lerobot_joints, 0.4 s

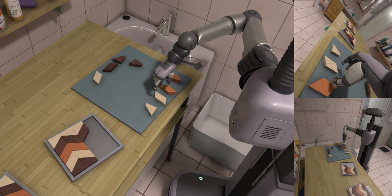R joints 109 96 65 139 -93 -48 -4, 366 -179 860, 3 3 -100, 69 72 4, 30, tips 12 10 104, 12 69 105, 5 37 63, -9 34 55. Torso joints 687. Base. Camera 350 564 1618, 6 -66 -75, -98 -18 8
{"j1.pos": 108.9, "j2.pos": 96.0, "j3.pos": 65.3, "j4.pos": 138.5, "j5.pos": -93.3, "j6.pos": -48.3, "j7.pos": -4.4, "grip.pos": 37, "thumb_x.pos": 12.5, "thumb_y.pos": 10.2, "thumb_z.pos": 104.4, "index_x.pos": 12.4, "index_y.pos": 68.6, "index_z.pos": 105.4, "middle_x.pos": 5.5, "middle_y.pos": 36.6, "middle_z.pos": 62.6, "ring_x.pos": -8.6, "ring_y.pos": 34.0, "ring_z.pos": 55.1, "t1.pos": 687.3, "forward.pos": 0.0, "left.pos": 0.0, "turn_left.pos": 0.0}

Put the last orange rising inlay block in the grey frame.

{"j1.pos": 107.9, "j2.pos": 104.3, "j3.pos": 64.5, "j4.pos": 137.8, "j5.pos": -85.2, "j6.pos": -53.0, "j7.pos": -23.3, "grip.pos": 37, "thumb_x.pos": 12.5, "thumb_y.pos": 10.5, "thumb_z.pos": 104.4, "index_x.pos": 12.4, "index_y.pos": 68.8, "index_z.pos": 105.4, "middle_x.pos": 5.5, "middle_y.pos": 36.6, "middle_z.pos": 62.7, "ring_x.pos": -8.6, "ring_y.pos": 34.2, "ring_z.pos": 54.9, "t1.pos": 687.3, "forward.pos": 0.0, "left.pos": 0.0, "turn_left.pos": 0.0}
